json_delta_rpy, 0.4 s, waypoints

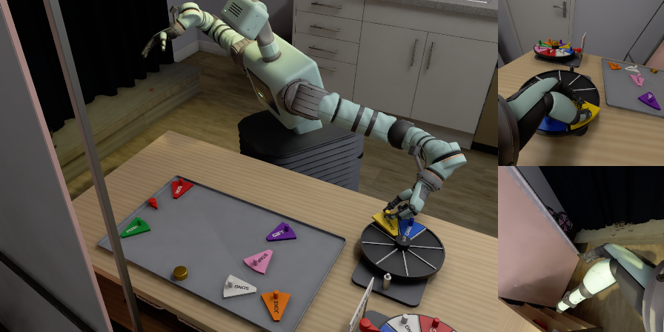R 470 -287 211, 61 68 -42, 58 -74 -34, 81, tips 13 -10 103, 18 89 104, 3 90 105. L 145 696 78, 64 -44 -63, -46 -87 15, 0, tips 13 -31 104, 13 -50 105, 6 -38 53. Base. Camera 824 1358 881, -33 -74 -59, -91 42 -2

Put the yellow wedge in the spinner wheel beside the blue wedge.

{"right": {"position": {"x": 0.1, "y": 0.2, "z": 0.0}}, "left": {"position": {"x": 0.7, "y": 4.4, "z": -10.3}, "rotation": {"roll": 0.8, "pitch": 0.0, "yaw": 0.5}, "thumb": {"thumb_x": 1.7, "thumb_y": -12.4, "thumb_z": -4.2}, "index": {"index_x": 1.9, "index_y": 13.3, "index_z": -4.8}, "middle": {"middle_x": 0.0, "middle_y": 0.0, "middle_z": -0.1}}}
